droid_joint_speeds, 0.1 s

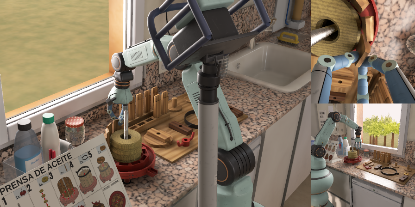R joints 9 23 90 7 59 5, 525 -59 178, 5 8 -100, 96 -29 2, 4, tips 0 -16 146, -1 4 143, -10 5 145. Torso joints 306. Base. Camera -557 1100 1060, 55 -71 -45, -78 -63 4

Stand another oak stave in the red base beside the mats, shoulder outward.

[0.00, 0.02, 0.00, 0.00, -0.02, 0.00, 0.79, 0.000, 0.000, 0.000, 0.000, 0.000, 0.000, 0.000, 0.000, 0.000, 0.000, 0.000, 0.000, 0.00]
